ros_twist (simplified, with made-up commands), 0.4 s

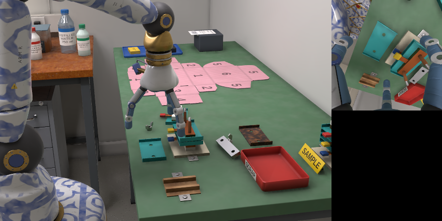R 379 136 927, 0 0 -100, 100 1 0, 137, tips 0 -77 147, 67 38 147, -66 38 147. Base. Camera 253 -830 1362, 13 91 -38, 99 -15 -2

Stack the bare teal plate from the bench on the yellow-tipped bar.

twist: {linear: {x: -0.120, y: -0.012, z: -0.071}, angular: {x: 0.00, y: -0.01, z: -0.03}}
gripper: {position: 0.137}
thumb: {thumb_x: 0.000, thumb_y: 0.000, thumb_z: 0.000}
index: {index_x: 0.000, index_y: 0.000, index_z: 0.000}
middle: {middle_x: 0.000, middle_y: 0.000, middle_z: 0.000}
cmd_vel: {linear: {x: 0.000, y: 0.000}, angular: {z: 0.000}}
